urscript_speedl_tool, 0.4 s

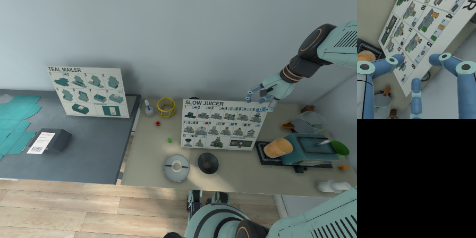R 341 402 334, -10 99 8, -1 -8 100, 46, tips 0 -31 146, 27 15 146, -27 15 146. Base. Camera 1462, 0 85 53, 100 0 0

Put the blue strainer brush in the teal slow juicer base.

speedl(in_tool([0.228, 0.076, 0.004, -0.05, 0.05, -0.35]), a=5)
rq_move(172)
set_thumb([0.000, 0.000, 0.000])
set_index([0.000, 0.000, 0.000])
set_middle([0.000, 0.000, 0.000])
set_base([0.000, 0.000, 0.000])
